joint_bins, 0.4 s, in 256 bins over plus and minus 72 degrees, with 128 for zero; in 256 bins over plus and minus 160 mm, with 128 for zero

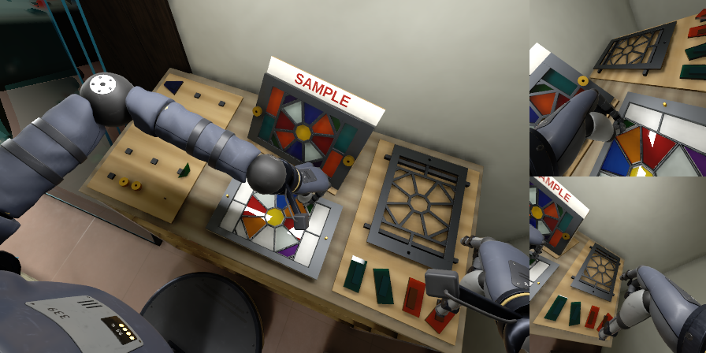R joints 11 107 0 118 91 -59 32, 460 -402 249, 0 0 -100, 100 0 0, 72, tips 15 -12 123, 15 106 124, 6 44 74, -10 40 66, -21 39 60. L joints 87 5 -102 88 55 -56 67, 523 -145 47, -4 -5 -100, -85 52 1, 0, tips 15 -39 124, 17 -52 126, 6 -45 62, -10 -42 56, -22 -41 51. Torso joints 671. Base. Camera 270 -194 708, 34 25 -91, 54 -84 -3

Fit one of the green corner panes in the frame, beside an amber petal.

128 128 128 128 128 128 128 190 128 128 128 128 128 128 128 128 128 128 128 128 128 128 128 127 128 127 127 127 129 128 0 128 128 128 128 128 128 128 128 128 128 128 128 128 128 128 128 128 128 128
